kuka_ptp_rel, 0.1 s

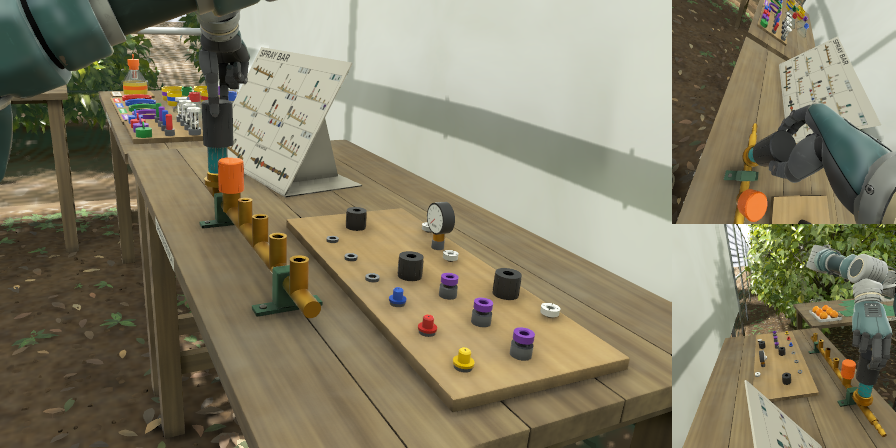R joints 111 15 -97 106 -89 51 -149, 431 179 202, -1 -1 -100, 43 90 -1, 45, tips 15 15 124, 24 75 126, 6 75 125, -10 43 56, -22 42 51. Torso joints 660. Base. Camera 94 -815 369, 48 81 -34, 87 -49 4

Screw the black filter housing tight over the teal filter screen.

PTP_REL {A1 -0.21, A2 -0.02, A3 -0.16, A4 -0.01, A5 -0.28, A6 -0.15, A7 0.04}
GRIP(30.7)
